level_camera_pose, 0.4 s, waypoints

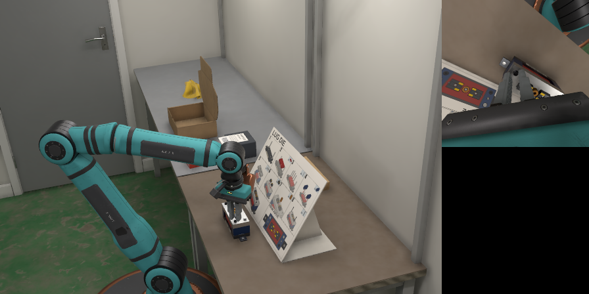R -19 1024 1483, 1 100 0, -87 1 49, 14. Base. Camera 1108, -3 46 89, 100 6 0
R495756621501600500413501549014 B500500500

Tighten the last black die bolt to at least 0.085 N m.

R495756621500600500411500454014
